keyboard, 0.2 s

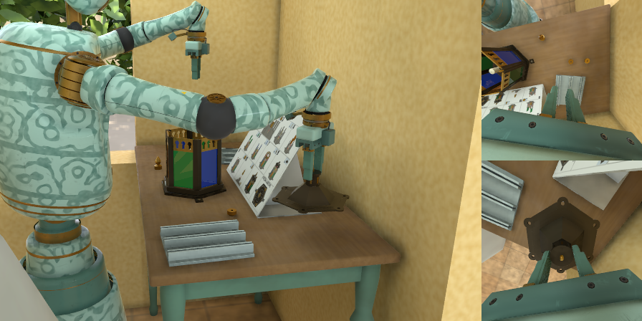R 187 384 1167, 1 100 0, 58 0 82, 41. L -154 235 1789, -1 100 0, 20 0 98, 17. Base. Camera 1336, 1 29 96, 100 -2 0

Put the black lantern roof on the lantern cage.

R> a4 r55 w3 q3 x40
